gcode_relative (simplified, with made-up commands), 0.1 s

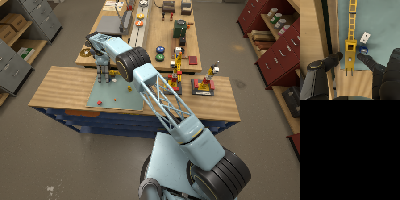R 607 756 897, 1 -1 -100, -98 -19 -1, 42, tips 0 -34 176, 30 123 159, 0 32 178, -30 122 159. Base. Camera 4 222 1698, 47 13 -87, 28 -96 0

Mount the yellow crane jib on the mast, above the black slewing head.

G91 G1 X-0.1 Y0.3 Z-3.6 A0.0 B0.0 C0.0 S42.5
